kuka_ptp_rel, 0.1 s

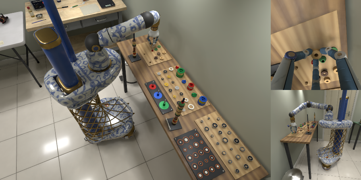R joints 22 75 53 74 -62 61 104, 621 65 823, 0 1 -100, 43 -90 -1, 25, tips 0 -19 146, 19 10 147, -18 10 147. Torso joints 588. Base. Camera -251 -774 1760, 37 46 -81, 77 -63 -1

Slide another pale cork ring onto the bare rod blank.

PTP_REL {A1 1.20, A2 -2.32, A3 1.02, A4 2.54, A5 0.73, A6 0.65, A7 0.79}
GRIP(10.5)
